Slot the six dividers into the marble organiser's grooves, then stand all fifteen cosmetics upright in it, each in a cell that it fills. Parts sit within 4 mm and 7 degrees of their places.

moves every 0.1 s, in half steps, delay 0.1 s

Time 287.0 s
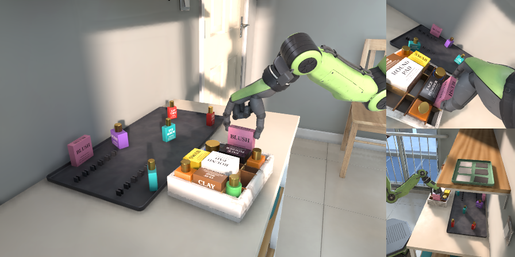C525 R532574405497600498417498555041t515510625i515587626m506545563r490543555e619553418

hold
R500498500500500500500
hold
R500496500
R500490500
R500490500
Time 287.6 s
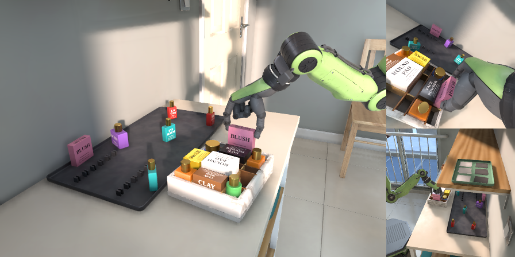C525 R532573405497600499417498556041t515510625i515587626m506545563r490543555e619553418

R499494498500500500500
R500498500
hold
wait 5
R501500502503498497500
R500500504505496496500
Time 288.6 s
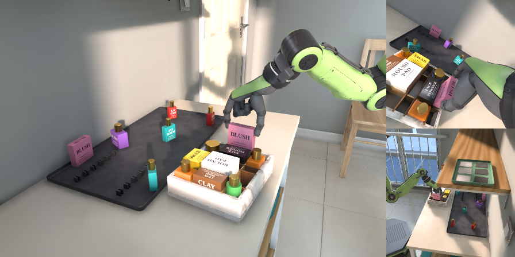C525 R532573405497600499417498556041t515510625i515587626m506545563r490543555e618553418

R499504503
R498506501
R500506500
R500502500500500500500
hold
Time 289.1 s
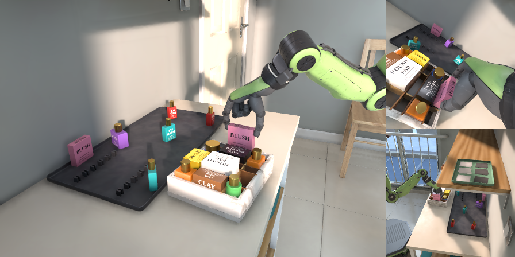C525 R532574405499600501416499554041t515510625i515587626m506545563r490543555e618553418

hold
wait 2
R500504500t500511499i502487500
R500508500499498498500
R500512500
R500510500
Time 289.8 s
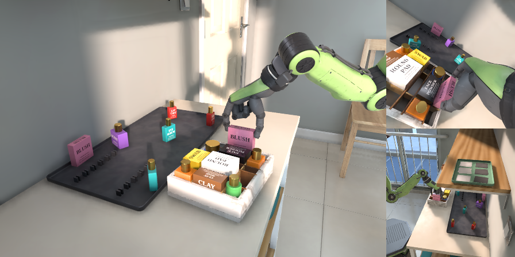C525 R532575405499600501415499553041t514509625i516586626m506545563r490543555e618553418

R502506499
hold
hold
R500500500
R500502500
R500510500e500510500
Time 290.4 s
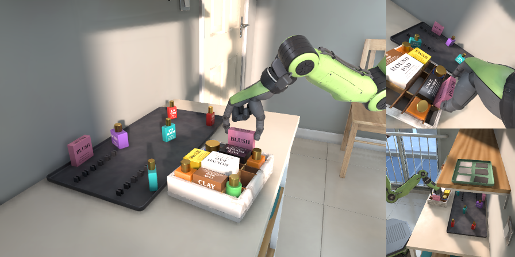C525 R532576405499600500415499553041t514509624i516586626m506545563r490543555e619553418

R499524498t502512499i500488499e499526498
R499538498e499540498
R499538498e497542499
R500526500e498530501
R500510500
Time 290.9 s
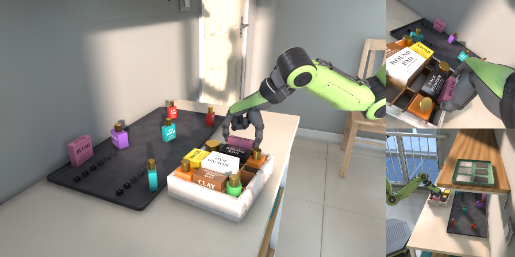C525 R532584405500600500415499553041t515509624i515586625m506545563r490543555e619561418

hold
hold
hold
hold
Rt500508500i500493500
R500498500t500502500i500498500
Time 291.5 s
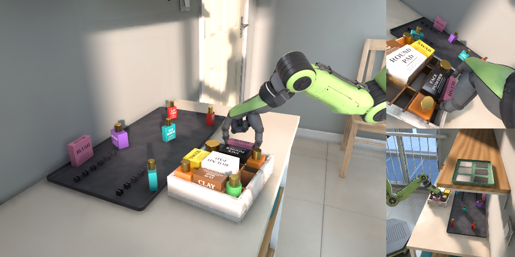C525 R532584405499600500415499553041t516509624i515586625m506545563r490543555e619561418

Rt500499500i500501500
R500496500t500498500i500502500
R500492500t500497500i500502500
R500488500500500500500t500498500
R500482500
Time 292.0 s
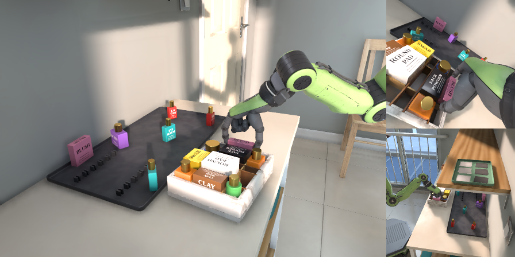C525 R532583405499600501415499553046t515506624i515588625m506545563r490543555e618561418

R500474500503502501500m500499505r500498504
R500460500m500498507r500497506
R500452500503502501500m500499507r500497507
R495450513503508501500m500500506r500499506
R487454530503516503500t500496500i500504500
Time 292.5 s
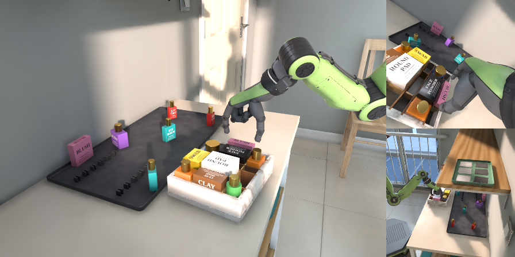C525 R532574406499600503416497555046t515505624i515589625m506543570r490540562e613559419

R479470551502524505500t500493500i500506500r500501503
R475488566501532508500m500500501
R473496573500536509500i500503500m500500501
R476496574500536509500
R479496575500536511500
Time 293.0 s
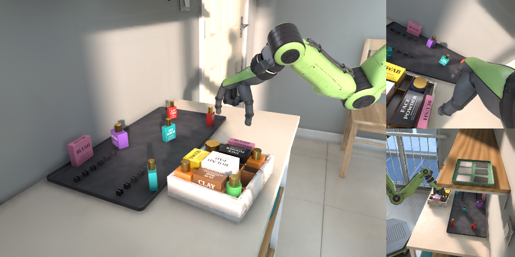C525 R526569421494600504434493574056t515499624i515595625m506543574r490540566e608552426

R482498578500536511500
R485500579500536511500
R488500577500534511500
R491502578500534511500
R494502579500536511500
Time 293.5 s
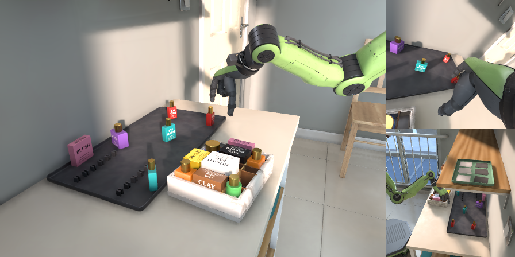C525 R521569441486599507461488591056t515498624i515595625m506543574r490540566e606546434

R495504579500536511500
R500504579500534511500
R502502578500534511500
R504502579501534513500
R506502578501534513500
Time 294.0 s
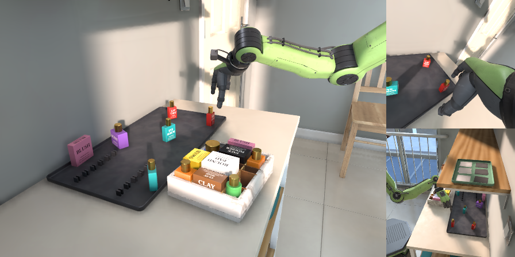C525 R520570461480597512493487599056t515498624i515595625m506543574r490540566e604540438

R510502577501534513500
R513500578501534513500
R517500578501534513500
R518502575502534514500
R522504574502534514500
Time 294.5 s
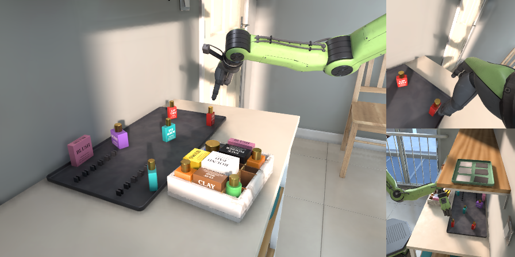C525 R522570482473594520525487596056t515498624i515595625m506543574r490540566e603535442

R525506572502534514500
R529508570502534514500
R533512569502534514500
R535516565501534513500
R539518564501534513500
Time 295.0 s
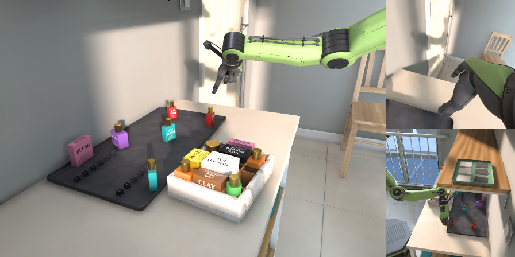C525 R529573501469590530555492583056t515498624i515595625m506543574r490540566e601531444

R541518558501534513500
R539516548503528512500
R533514536503522507500
R522508519502512504500
hold
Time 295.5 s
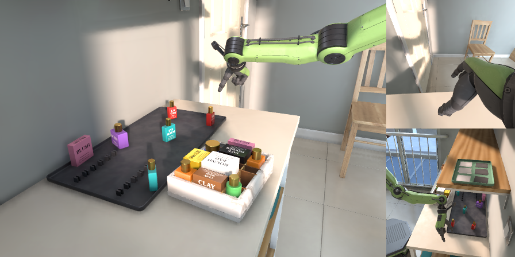C525 R538577514469587539574497567056t515498624i515595625m506543574r490540566e600529445

hold
R499500498500500500500
hold
hold
B507500507
B519500521
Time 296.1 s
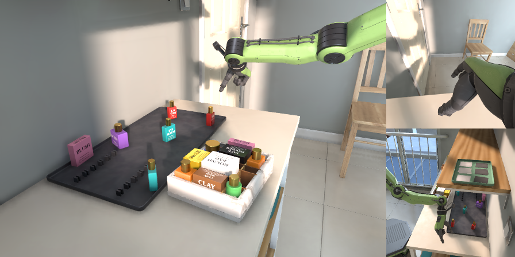C525 R538577514469587539575497567056t515498624i515595625m506543574r490540566e599529444

B534501537
R489502494 B546502551
B555503561
R498498495 B560504567
B564504570
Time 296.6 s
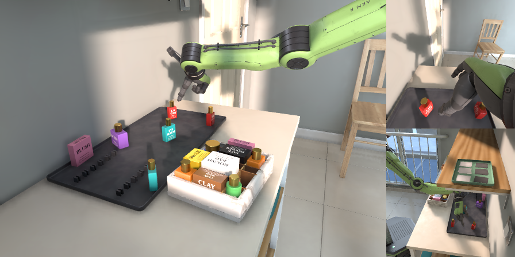C525 R485578480462587532561497579056t515498624i515595625m506543574r490540566e558529423

R500498496 B564504568
B560504564
B553503558
B544502547
R506496504 B532502533
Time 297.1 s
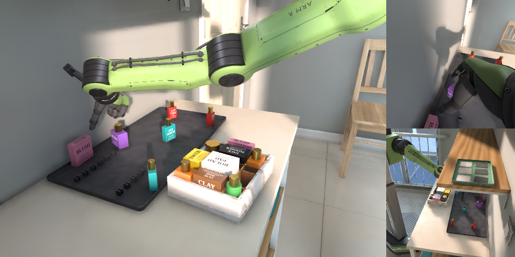C525 R431578426456587523542497591056t515498624i515595625m506543574r490540566e516529388

R505498507 B518501520
hold
R504498509
hold
hold
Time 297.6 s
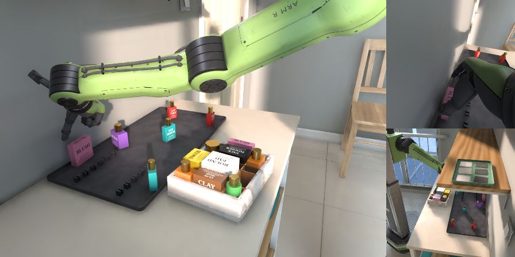C525 R425577419455587522539497592056t515498624i515595625m506543574r490540566e510529382

hold
hold
hold
hold
R493470494496506502500
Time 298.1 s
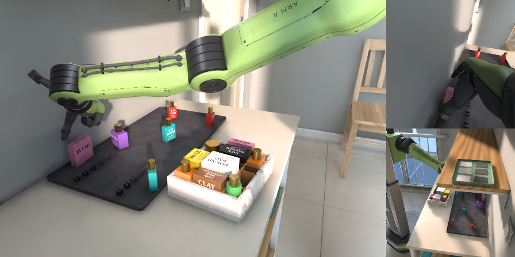C525 R425577418455587522539497592056t515498624i515595625m506543574r490540566e510529381

R487446490495510502500
R490454493495508502500
hold
hold
hold
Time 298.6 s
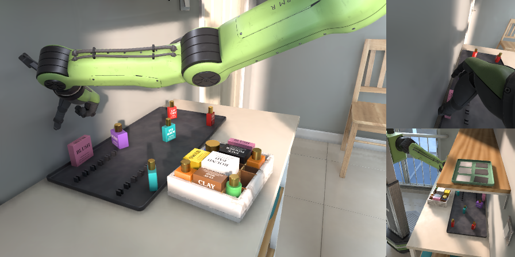C525 R423570417455587521543500590056t515498624i515595625m506543574r490540566e507525380

hold
R500508500e501510502
R500524500e501526502
R500542500e503542501
R500552500e502548499
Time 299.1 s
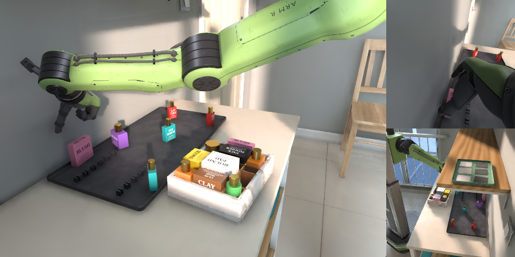C525 R423575417455587521543500590056t515498624i515595625m506543574r490540566e507530380

R500556500e502550499
R500550500e502548499
R499542498e501546502
R499528498e500538504
hold
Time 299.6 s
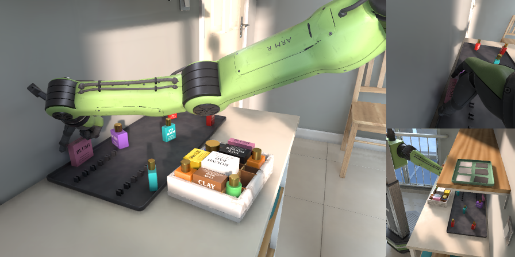C525 R423587417455587521543500590056t515498624i515595625m506543574r490540566e507542380

hold
hold
hold
hold
Rt500505500i500495500
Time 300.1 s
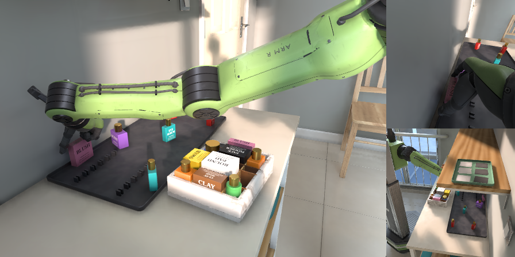C525 R423587417455587521543500590056t515498624i515595625m506543574r490540566e507542380

hold
Rt500505500i500495500
Rt500505500i500495500
Rt500505500i500495500
Rt500505500i500495500
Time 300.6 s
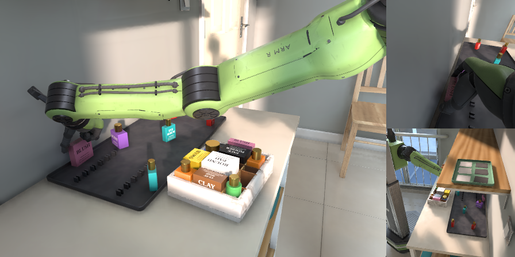C525 R423587417455587521543500590043t515506624i515587625m506543574r490540566e507543380

Rt499500500i500499500
Rt500504500i500495500r500500499
Rt500509500i500491500m500500497r500500497
Rt501512500i501488500
Rm500500497r500500497
Rt501513500i501488500m500500497r500500497
Rm500500497
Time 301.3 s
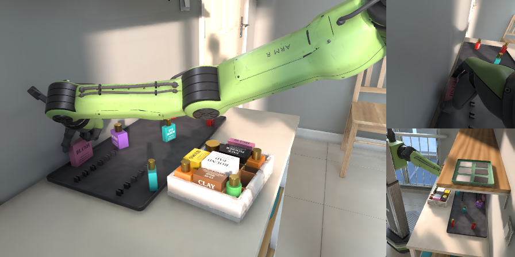C525 R423587417455587521543500590041t515508625i515585625m506543570r490541562e507543380

Rm500500497r500500497
Rt500512499m500500497
Rm500500497r500501497
R500492500
R500484500502500499500m500500497r500501498
R500476500
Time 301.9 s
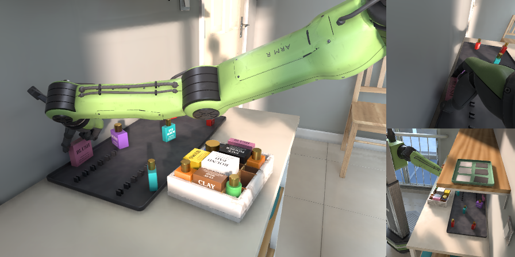C525 R423586417455587521543500590041t515508624i515585626m506543565r490541558e507542381

R502470499502500499500m500501498r500501499
R499458498
R499450498502500499500
R500446500
R500446500
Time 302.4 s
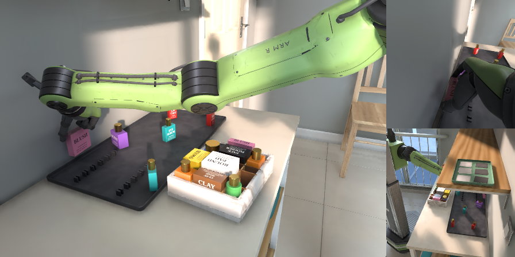C525 R422576417456587523543498590042t515508624i515585626m506544563r490543556e506539383

R499446498499500498500
R499446494
R499450478499494498500
R495462459500486496500
R489482435499474494500
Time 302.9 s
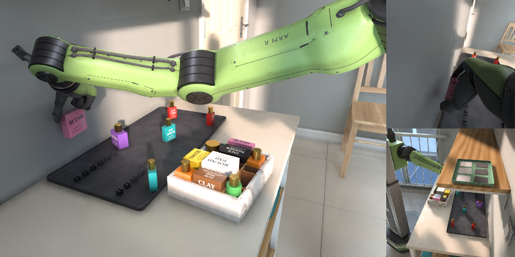C525 R422563414457588522541498591042t515508624i515585626m506544563r490543556e505535383

R483498418499468494500
R475506415498464496500
R469506420497462499500
R465504421498462501500
R465502421497462503500
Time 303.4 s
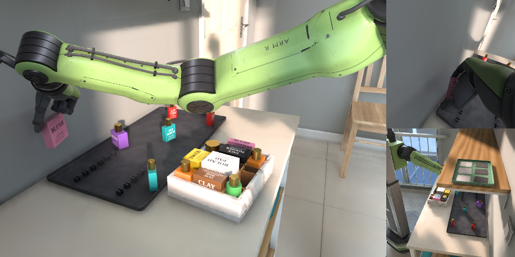C525 R416563393456589508512497599042t515508624i515585626m506544563r490543556e505540378

R467500421499462503500
R471502419499462503500
R471502419499464503500
R471502421499464503500
R477500434499470503500t502512499m500501500r500501499
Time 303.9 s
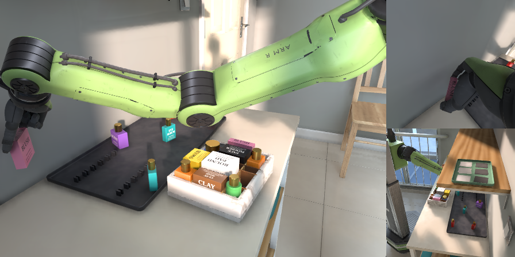C525 R408563372454589492478498598042t515508624i515585626m506544563r490543556e504544371

R482500449502478504500
R490500472501488502500
hold
R499500498500500500500
hold
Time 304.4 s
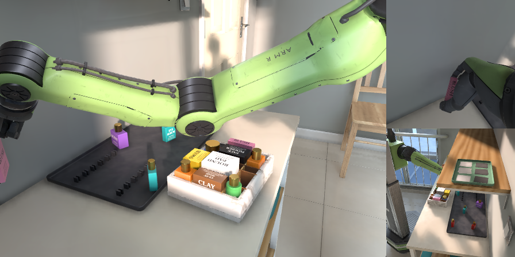C525 R405563363455588486465497594042t516508624i515585626m506545563r490544555e503546368

Rt500511500 B499500500
B496500501
B490500505
B482500510
B475499516
B468499522
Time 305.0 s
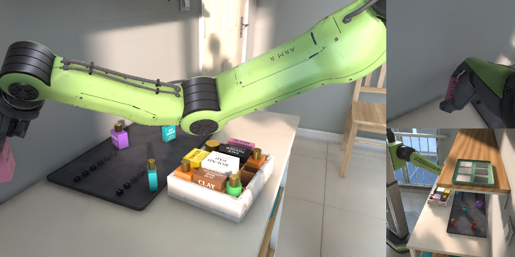C525 R409564366455588486465497594042t516508624i515585626m506545563r490544555e509546372

R501498497 B462498526
B455498528
B450497530
R503496501501500502500 B444497531
B440497531
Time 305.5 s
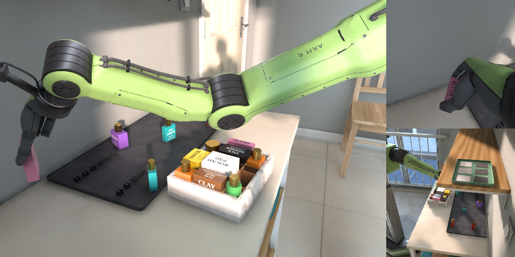C525 R424564364456588482458497591042t516508624i515585626m506545563r490544555e523546378

R501498502500500500500 B436496531
Rt499512499 B432496532
B429496532
B427496530
R500500500 B425496530
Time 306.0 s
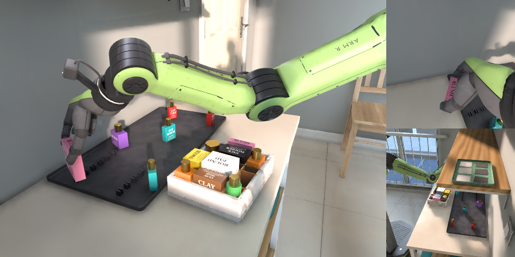C525 R447563364458588477448497585042t515508624i515585626m506545563r490544555e545546390

B424496529
B425497529
B425497529
B426497529
B429497529
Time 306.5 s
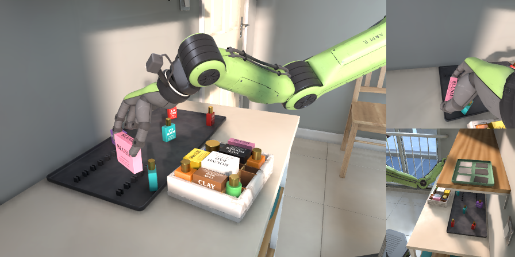C525 R473563370461588472438497578042t515508624i515585626m506545563r490544555e567546407

Rt502512500 B432497527
B434497526
B438498524
B442498522
R500500500 B448498520
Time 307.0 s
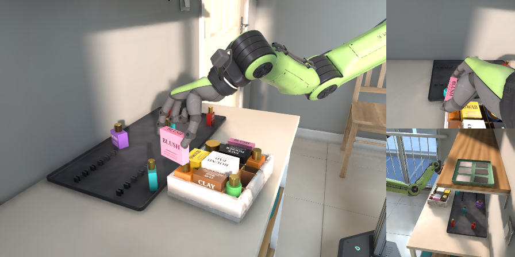C525 R494563378464588468430497572042t516508624i515585626m506545563r490544555e584546424

B453498518
R500500500 B459499514
R498500501 B465499510
R498500501 B472499508
B479499505
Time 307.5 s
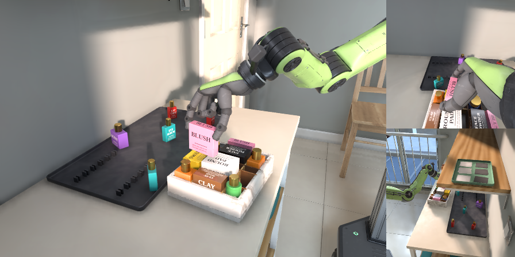C525 R508563384466588466425497567042t516508624i515585626m506545563r490544555e593546435

B486500501
B493500500
hold
Rt499512499
hold
